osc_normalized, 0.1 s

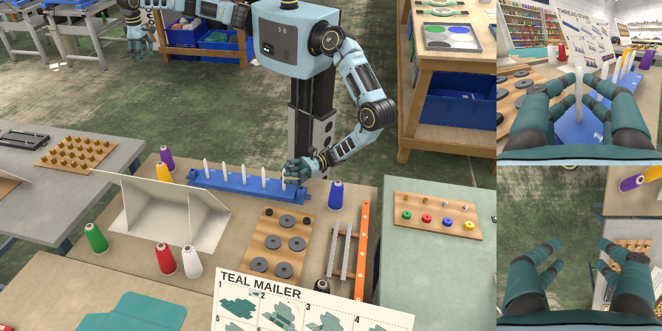R 435 -480 410, 0 0 -100, 86 51 0, 49, tips 19 -33 131, 19 33 131, -19 33 131, -19 -33 131. L 326 234 96, 95 -31 -2, -31 -95 2, 6, tips 18 11 130, 19 -11 131, -19 -12 130, -19 11 131. Base. Camera 1046 900 968, -49 -59 -64, -73 68 -7

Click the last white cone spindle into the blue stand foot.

[0.000, 0.000, 0.000, 0.000, 0.000, 0.000, 0.11, 0.000, 0.000, 0.000, 0.000, 0.000, 0.000, 0.000, 0.000, 0.000, 0.000, 0.000, 0.000, 0.001, 0.002, -0.014, 0.000, 0.000, 0.000, 1.00, 0.000, 0.000, 0.000, 0.000, 0.000, 0.000, 0.000, 0.000, 0.000, 0.000, 0.000, 0.000, 0.000, 0.000, 0.000]
